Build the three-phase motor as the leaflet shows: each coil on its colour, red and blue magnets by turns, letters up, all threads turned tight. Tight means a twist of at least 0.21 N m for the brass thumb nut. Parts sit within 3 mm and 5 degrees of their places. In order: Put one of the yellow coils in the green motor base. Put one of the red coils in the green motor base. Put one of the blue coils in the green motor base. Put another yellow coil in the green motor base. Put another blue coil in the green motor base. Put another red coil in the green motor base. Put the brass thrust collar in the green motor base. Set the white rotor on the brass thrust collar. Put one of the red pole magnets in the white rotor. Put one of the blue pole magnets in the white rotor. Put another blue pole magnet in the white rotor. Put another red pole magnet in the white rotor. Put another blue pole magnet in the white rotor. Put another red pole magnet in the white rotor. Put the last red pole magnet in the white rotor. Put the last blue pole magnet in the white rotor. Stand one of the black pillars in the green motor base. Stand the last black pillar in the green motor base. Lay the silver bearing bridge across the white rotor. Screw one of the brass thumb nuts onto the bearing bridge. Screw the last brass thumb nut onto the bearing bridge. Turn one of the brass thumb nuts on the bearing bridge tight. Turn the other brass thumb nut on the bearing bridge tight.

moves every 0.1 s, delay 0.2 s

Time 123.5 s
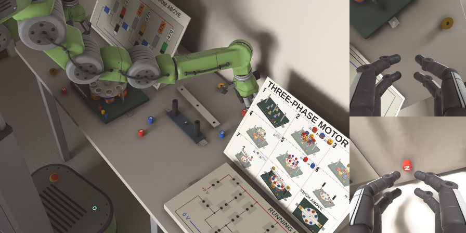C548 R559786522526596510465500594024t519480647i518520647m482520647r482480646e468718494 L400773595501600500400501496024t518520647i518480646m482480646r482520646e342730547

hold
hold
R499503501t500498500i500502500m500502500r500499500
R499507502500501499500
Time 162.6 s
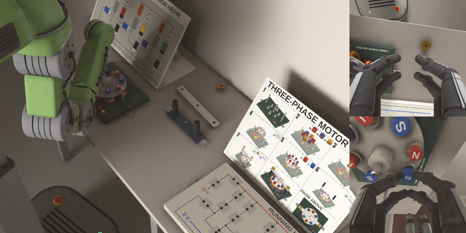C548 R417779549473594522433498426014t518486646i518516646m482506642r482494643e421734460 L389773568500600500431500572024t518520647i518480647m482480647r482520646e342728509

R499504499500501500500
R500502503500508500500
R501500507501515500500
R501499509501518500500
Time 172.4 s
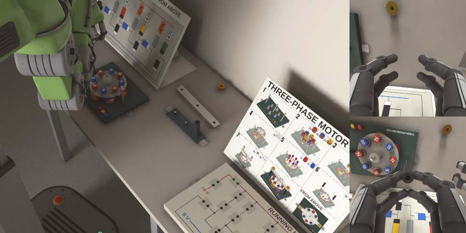C548 R420755571499600501426499568014t518486647i518515646m482506643r482494643e420718497 L389772600500600500431500572036t518526647i518474647m482474647r482526647e354725533

R500510498t500509496i500487495m500497499r500503499e500504497
R500517498
R500520499
R500520499501500500500r500503499
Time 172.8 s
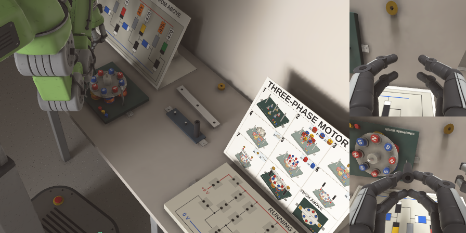C548 R420758571499600501426498568014t518486647i518515646m482506643r482493643e420719496 L389772600500600500431500572036t518526647i518474647m482474647r482526647e354725533

R500520499
R500521498
R500520498
R500520498
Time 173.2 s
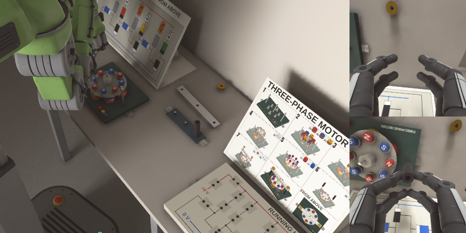C548 R420767571499600501426498568014t518486647i518515646m482506643r482493643e420724495 L389772600500600500431500572036t518526647i518474647m482474647r482526647e354725533

R500520499
R501519499
R501514499
R500508498
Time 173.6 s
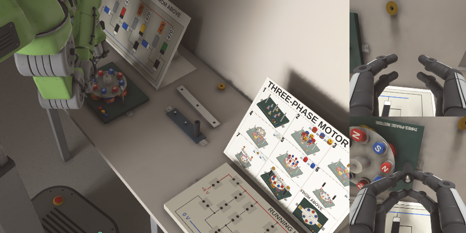C548 R420776571499600501426498568014t518486647i518515646m482506643r482493643e420728494 L389772600500600500431500572036t518526647i518474647m482474647r482526647e354725533

hold
R500500498
hold
hold
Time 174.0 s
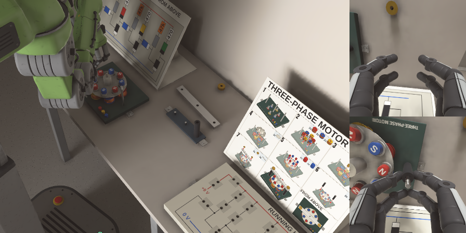C548 R420780571499600501426498568014t518486647i518515646m482506643r482493643e420729493 L389772600500600500431500572036t518526647i518474647m482474647r482526647e354725533

Rt500505498i500493498m500498499r500502499
Rt500499500i500499500m500499500r500501500
Ri500501500m500501500r500499500
Rt500499500i500502500m500502500r500498500
Rt500498500i500502500m500503500r500497500
Rt500497500i500503500m500503500r500497500
Rt500496500i500503500m500504500r500496500
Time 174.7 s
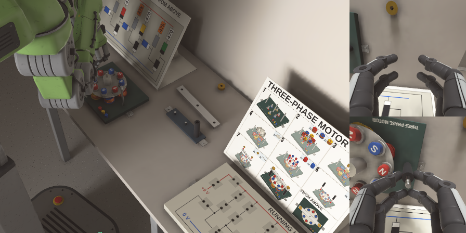C548 R420780571499600502426498568017t518484647i518517647m482507644r482492644e420729493 L389772600500600500431500572036t518526647i518474647m482474647r482526647e354725533

Rt500498500i500502500m500507502r500494502
Rm500508502r500493502
Rm500507502r500493502
hold
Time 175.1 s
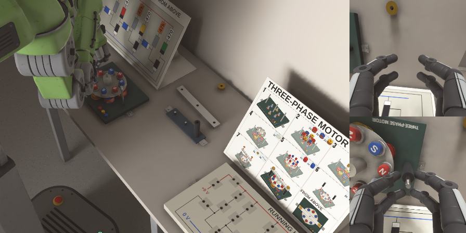C548 R420780571499600501426498568024t518481647i518520647m482511644r482489644e420729493 L389772600500600500431500572036t518526647i518474647m482474647r482526647e354725533

R500499499m500503501r500497501
R499496500
R499492500499500499500
R500481499
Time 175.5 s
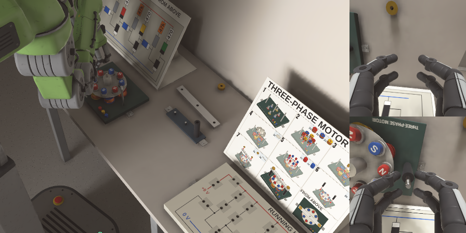C548 R420780571499600502426498568024t518480647i518520647m482519646r482481646e420729493 L389772600500600500431500572036t518526647i518474647m482474647r482526647e354725533

R500466499499500499500r500499500
R502461498
R504467496
R511479490500500499500
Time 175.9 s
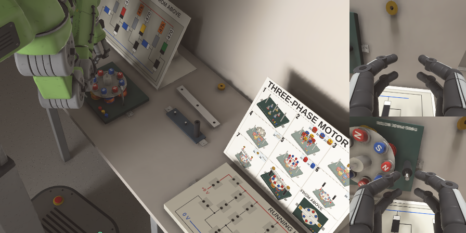C548 R420772571500600500426500568024t518480647i518520647m482519646r482481646e420726495 L389773600500600500431500572036t518526647i518474647m482474647r482526647e354725533

R522490482501500499500
R535497471502500498500
R549499461503500497500
R558500454504500496500
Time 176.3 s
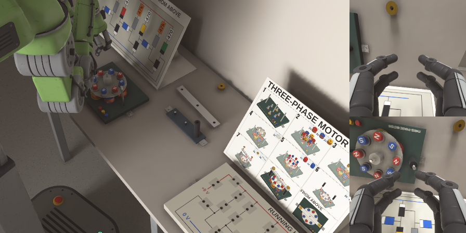C548 R425763567501600501426500568024t518480647i518520647m482519646r482480646e421724493 L389773600500600500431500572036t518526647i518474647m482474647r482526647e354725533

R563500450504500496500
R564500449503500496500
R565501449503500495500
R565501450503501495500
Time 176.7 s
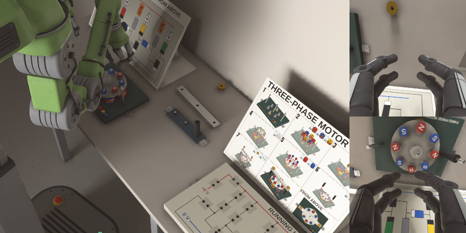C548 R447763550505600508426499567024t518480647i518520647m482519646r482480646e426729476 L389772600500600500431500572036t518526647i518474647m482474647r482526647e354725533

R565501449503501495500
R565500449504500495500e504503479
R565500449504500495500e506502483
R564501450504500495500e508501489
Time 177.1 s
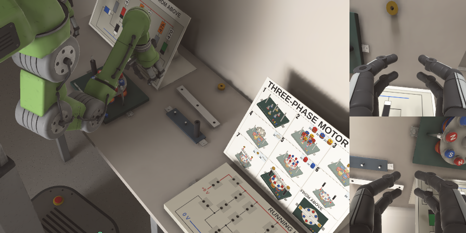C548 R474763529511599513426499568024t518480647i518520647m482519646r482480646e429732462 L389772600500600500431500572036t518526647i518474647m482474647r482526647e354725533

R561505451503500495500
R554512457503501495500
R543523466502501496500
R530527476501500497500
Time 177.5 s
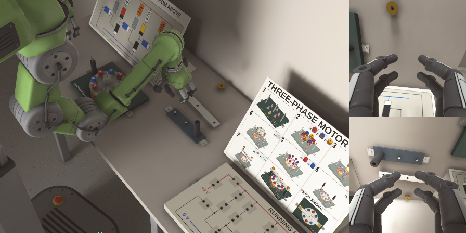C548 R501763509516597519426499567024t518480647i518520647m482519646r482480646e432733457 L389772600500600500431500572036t518526647i518474647m482474647r482526647e354725533

R516521487501500498500
R507512494
hold
hold
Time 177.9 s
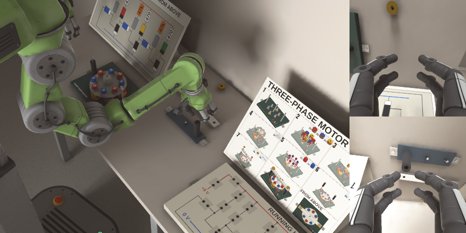C548 R514773499519596522426499567024t518480647i518520647m482519646r482480646e435736455 L389772600500600500431500572036t518526647i518474647m482474647r482526647e354725533

hold
hold
hold
R499500500
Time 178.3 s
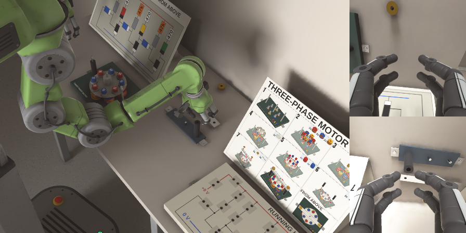C548 R515774498519596522426500568024t518480647i518520647m482519646r482480646e435736455 L389772600500600500431500572036t518526647i518474647m482474647r482526647e354725533

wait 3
R498503500500500499500t500498500i500501500m500502500r500499500
R497508500
R497512500
R499512500r500499500
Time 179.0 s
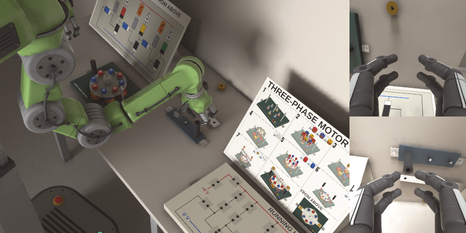C548 R515775498520596522426500568025t518479647i518521647m482520646r482479646e435736454 L389772600500600500431500572036t518526647i518474647m482474647r482526647e354725533

R499510500
R499508499
hold
hold
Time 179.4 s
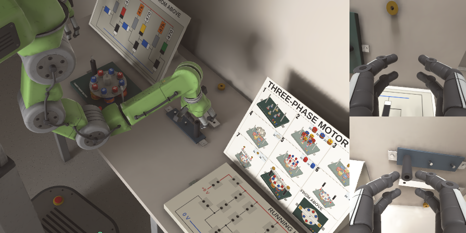C548 R514780499520596522426500568027t518478647i518521647m482521646r482479646e433738454 L389772600500600500431500572036t518526647i518474647m482474647r482526647e354725533

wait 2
Rt500504500i500496500m500498500r500502500
Rt500506500i500494500m500495500r500505500
Rt500506500
Rt500505500i500494500m500495500r500505500
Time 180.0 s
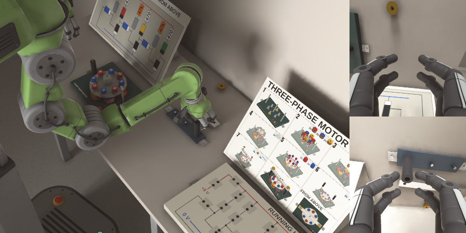C548 R514781498520595522426500568026t518479647i518521647m482521646r482479646e433738454 L389772600500600500431500572036t518526647i518474647m482474647r482526647e354725533

Rt500501499i500499499m500495500r500505500
Rt500505498i500493497m500495498r500505498
Rt500512495i500483493m500487494r500513494
Rt500518493i500475489m500480490r500520490
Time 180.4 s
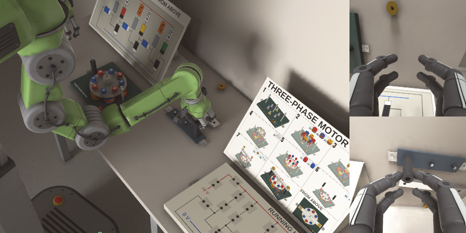C548 R514781498520595522426500568017t518484647i518517648m482516647r482484646e433738454 L389772600500600500431500572036t518526647i518474647m482474647r482526647e354725533

Rt500518491i500473487m500481490r500519490
R499495500t500519491i500473487m500486493r500514493
R499488500t500517492i500475488m500488494r500512494
R499474501t500516493i500475489m500488495r500512495
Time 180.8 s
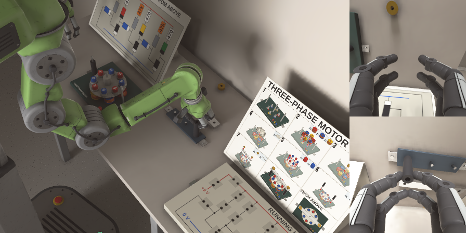C548 R514781498520595522426500568013t518486646i518515646m482505642r482494642e433738454 L389772600500600500431500572036t518526647i518474647m482474647r482526647e354725533

R498461504i500476489m500489495r500511495
R493453515
R487454528t500515494i500477490m500490495r500510495
R477465544t500514494r500510496
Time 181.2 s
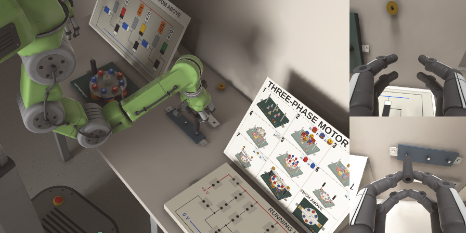C548 R514774499521595522426500568013t518486646i518515646m482505642r482494642e435736455 L389772600500600500431500572036t518526647i518474647m482474647r482526647e354725533

R467479555i500478491m500491496r500509496
R455490556t500514494i500479491m500492496r500508496
R445496550t500513495i500480492m500493497r500508497
R436499538i500481492r500507497
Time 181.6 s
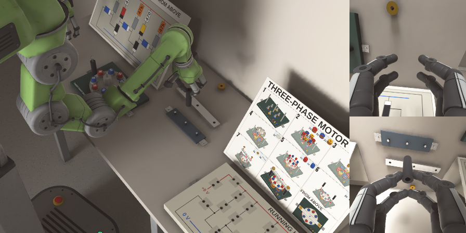C548 R505757516521595521426501568013t518486646i518515647m482505643r482494643e437731461 L389772600500600500431500572036t518526647i518474647m482474647r482526647e354725533

R429499526t500512495m500494497r500506497
R426499512i500482493m500495498
R427498501t500511495i500483493r500505498
R437491493i500484493m500496498r500504498
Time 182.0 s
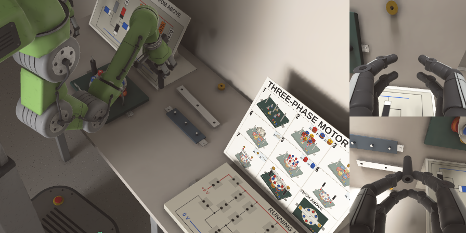C548 R484756532521595521427501568013t518486647i518515647m482506643r482494643e429733463 L389772600500600500431500572036t518526647i518474647m482474647r482526647e354725533

R450483490t500511496i500484494
R469482492
R484486495i500483493m500495498r500505498
R495493498
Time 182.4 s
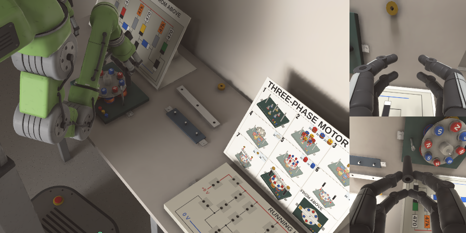C548 R454752532521595522427501568013t518486646i518515647m482506643r482494643e422732455 L389772600500600500431500572036t518526647i518474647m482474647r482526647e354725533

hold
R500499499t500510496i500485494m500497499r500503499
hold
R499501498t500509496i500486494m500498499r500502499
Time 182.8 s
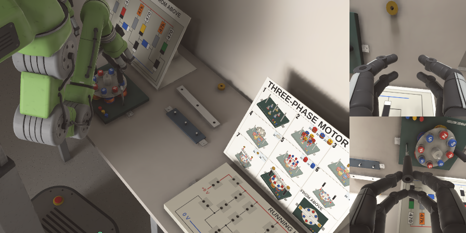C548 R450749532521595522426500568014t518486647i518515647m482506643r482494643e421730455 L389772600500600500431500572036t518526647i518474647m482474647r482526647e354725533

R499508497i500486495
R500515497i500487495
R501513498i500486495m500497499
R500508499t500511496i500484494m500496498r500504498
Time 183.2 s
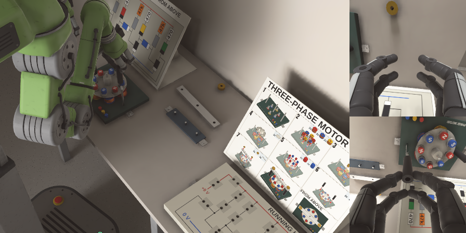C548 R449750531520595522426500568014t518485647i518515647m482507643r482493643e421731454 L389772600500600500431500572036t518526647i518474647m482474647r482526647e354725533

R499505499i500483493m500495498r500505498
R499505499
R500510499e499503496
R500517499i500484493m500496498r500504498e498504492
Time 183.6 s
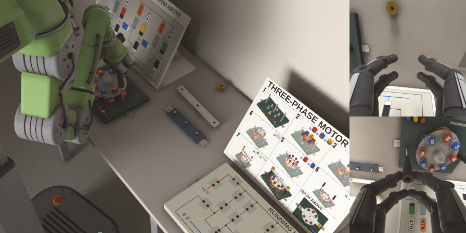C548 R450754531520595522426500568014t518486647i518515647m482506643r482494643e421734453 L389772600500600500431500572036t518526647i518474647m482474647r482526647e354725533

R500521498e498508492 Le500499501
R499521498t500510496i500486495m500497499r500503499
R500520499
R500520499
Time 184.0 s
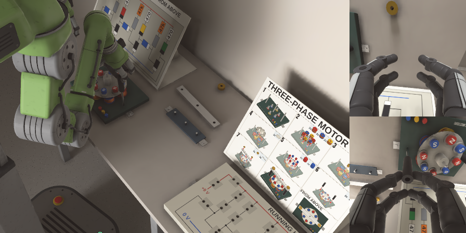C548 R449761531520596522426500568013t518485647i518515646m482506643r482494643e420735450 L389772600500600500431500572036t518526647i518474647m482474647r482526647e354725533

R500521499r500503499
R499521499
R499520498t500509496i500487495m500498499r500502499
R499519498
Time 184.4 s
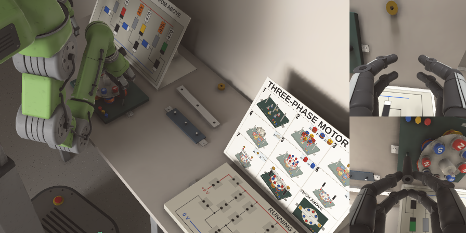C548 R450768531520596522426500568014t518485647i518515647m482506643r482493643e420739448 L389772600500600500431500572036t518526647i518474647m482474647r482526647e354725533

R499514499
R499508499i500486495
R499503498t500510496i500485494m500496498r500504498
Rt500511496i500484494
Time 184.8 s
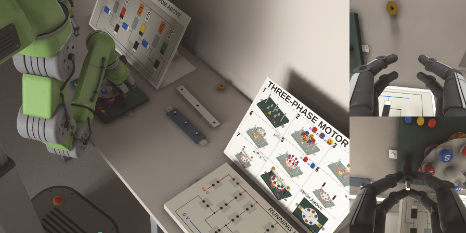C548 R450777531520595522426500568014t518485647i518515647m482507643r482493643e419741446 L389772600500600500431500572036t518526647i518474647m482474647r482526647e354725533

Rm500495498
Rr500504498
Rt500508497i500488496m500497499r500503499
Rt500503499i500496499m500499500r500501500
Rt500499500i500501500m500501500r500499500
Rt500499500i500501500m500502500r500499500
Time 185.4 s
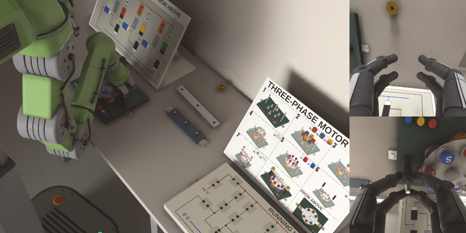C548 R449778531520595522426500568014t518485647i518515647m482506643r482493643e419741446 L389772600500600500431500572036t518526647i518474647m482474647r482526647e354725533

Rt500498500i500502500m500502500r500498500
R500499499t500498500i500502500m500503500r500497500
Rt500496499i500504499m500504500r500496500
Ri500503499m500506501r500494501
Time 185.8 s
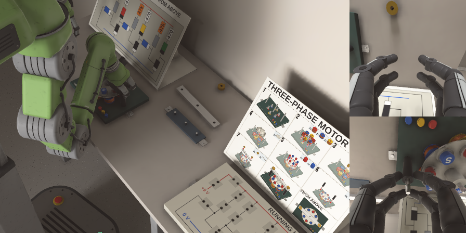C548 R449778531520595522426500568018t518484647i518517647m482508643r482492643e419741445 L389772600500600500431500572036t518526647i518474647m482474647r482526647e354725533

Rt500498500m500507502r500493502
Rm500507502r500493502
Rm500506502r500495502
Ri500499500r500496501
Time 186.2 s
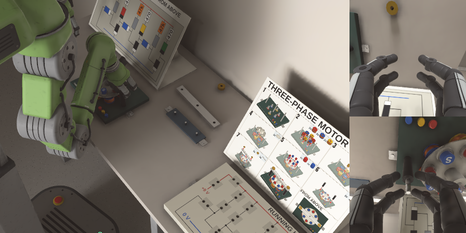C548 R449778531520595522426500568025t518480646i518520646m482514644r482486644e419741446 L389772600500600500431500572036t518526647i518474647m482474647r482526647e354725533

R499499500r500498501
R499495500
R500489499
R500477499
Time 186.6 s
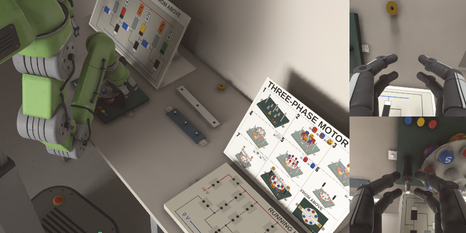C548 R449778531520595522426500568024t518480647i518520646m482519646r482481646e419741446 L389772600500600500431500572036t518526647i518474647m482474647r482526647e354725533

R501467499500499501500
R507466499500496501500
R516473499499491501500
R531484499496482502500
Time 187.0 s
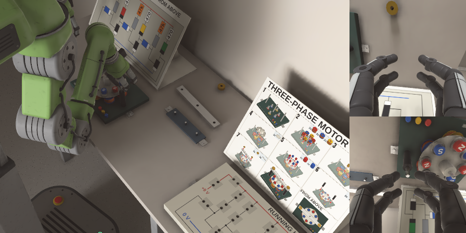C548 R450768531519596523425499567024t518480647i518520646m482519646r482480646e419739448 L389772600500600500431500572036t518526647i518474647m482474647r482526647e354725533

R545493498494473503500
R556500498493467503500
R562505498493463502500
R564516498492462501500
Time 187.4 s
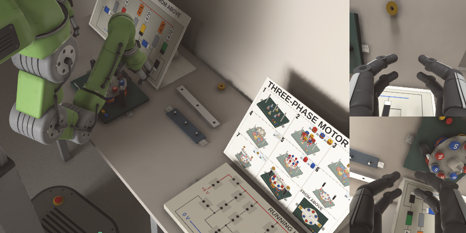C548 R464762531509597521409499542024t518480647i518520646m482519646r482481646e423735455 L389772600500600500431500572036t518526647i518474647m482474647r482526647e354725533

R564527498492462500500
R563537498492462498500
R560542498493463496500
R553542499494467496500
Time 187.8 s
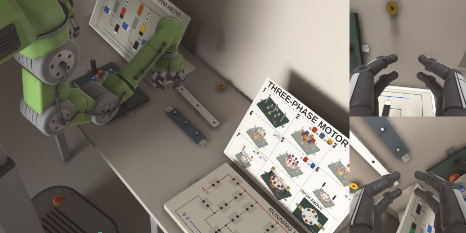C548 R487769530498599513400498495024t518480647i518520646m482519646r482480646e438728468 L389772600500600500431500572036t518526647i518474647m482474647r482526647e354725533

R543538499495473495500
R527526499497482496500
R513515499499490497500
R504505500
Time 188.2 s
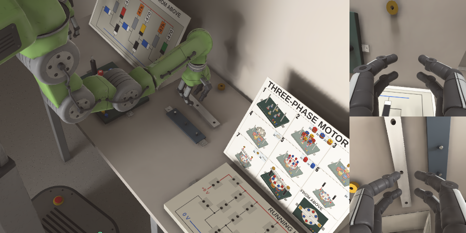C548 R511787529497600501415498448024t518480647i518520646m482519646r482480646e453724477 L389772600500600500431500572036t518526647i518474647m482474647r482526647e354725533

hold
hold
R499500500500500499500
Rt500498500i500503500m500503500r500497500
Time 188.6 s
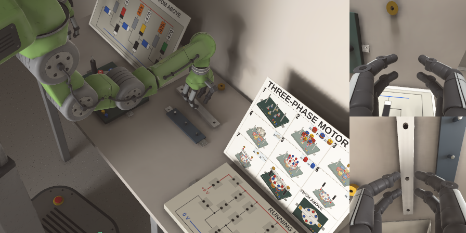C548 R514790529499600500418499443024t518480647i518520646m482519646r482480646e456724478 L389772600500600500431500572036t518526647i518474647m482474647r482526647e354725533

Rt500495500i500506500m500506500r500494500
hold
hold
hold
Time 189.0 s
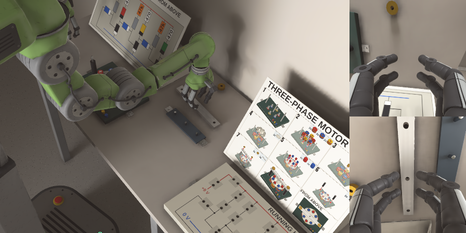C548 R514790529499600500418500443031t518477647i518523646m482523646r482477646e455724478 L389772600500600500431500572036t518526647i518474647m482474647r482526647e354725533

hold
R499500500
R499503500500500499500
R499507500
R499511500500500499500
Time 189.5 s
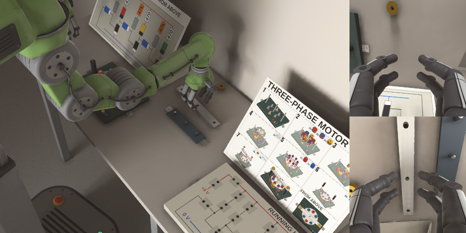C548 R514790529500600500418500443035t518475647i518525646m482525646r482475647e455724478 L389772600500600500431500572036t518526647i518474647m482474647r482526647e354725533

R500513500
R500511499
R499508499
hold
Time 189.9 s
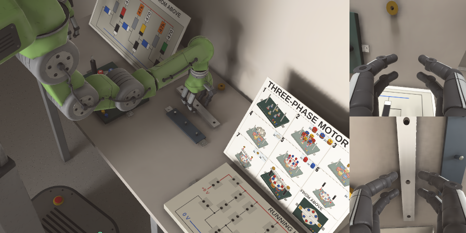C548 R514795529500600500418500443035t518475647i518525646m482525646r482475647e455726479 L389772600500600500431500572036t518526647i518474647m482474647r482526647e354725533

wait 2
R500500499t500503499i500498500m500498500r500502500
Rt500506499i500496500m500496500r500505500
Rt500505500
Rt500504500i500496500m500496500r500505500
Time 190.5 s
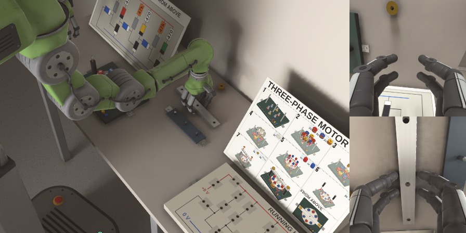C548 R514796529501600500418501443034t518475647i518525646m482525646r482475646e455726479 L389772600500600500431500572036t518526647i518474647m482474647r482526647e354725533

Rt500499500i500496500m500496500r500505500
Ri500496500
R499500499t500505498i500494498m500494498r500506498
Rt500514495i500482493m500482493r500518492
Rt500522492i500471487m500471487r500530486
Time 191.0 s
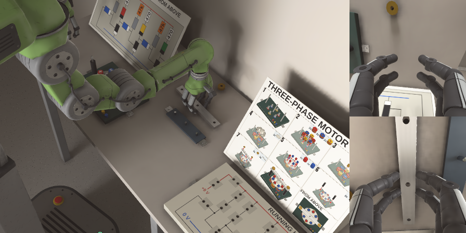C548 R514796529501600500418501443027t518479646i518521647m482521647r482480647e455726479 L389772600500600500431500572036t518526647i518474647m482474647r482526647e354725533

Rt500522490i500469485m500469485r500531484
Rr500530485
R499495499
R499488500
R500473500
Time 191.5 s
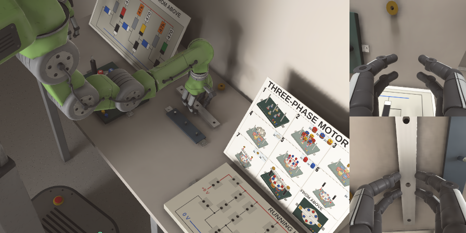C548 R514797529501600500418500443022t518482646i518520646m482520646r482482646e455726479 L389772600500600500431500572036t518526647i518474647m482474647r482526647e354725533

R499460499
R497450500
R492447501
R480448504499499500500
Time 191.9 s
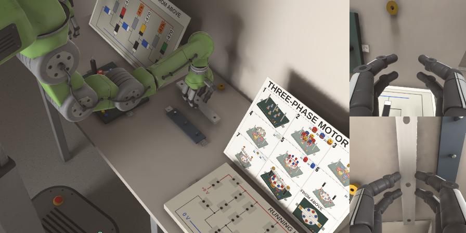C548 R514787529501600500418501443022t518482645i518520646m482520646r482482646e454724478 L389772600500600500431500572036t518526647i518474647m482474647r482526647e354725533

R465454507499499501500
R447467512
R434480515500499501500
R427492515499498501500
